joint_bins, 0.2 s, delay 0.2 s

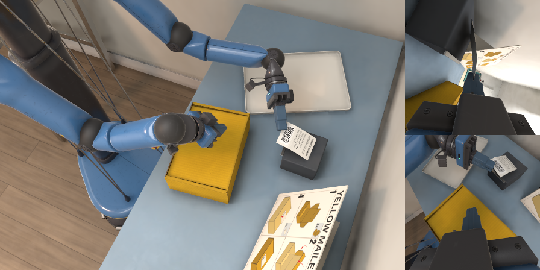R joints -16 32 95 33 -101 -42, 602 61 207, 19 61 -77, 95 -30 -1, 0. L joints 17 31 60 75 -70 15, 728 199 131, 59 -77 -23, 25 -10 96, 0. Torso joints 696. Base. Camera 922 -339 1123, -34 34 -88, 82 56 -10

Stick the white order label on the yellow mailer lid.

128 128 129 128 128 128 0 123 107 169 119 133 146 1 128 128 128 128
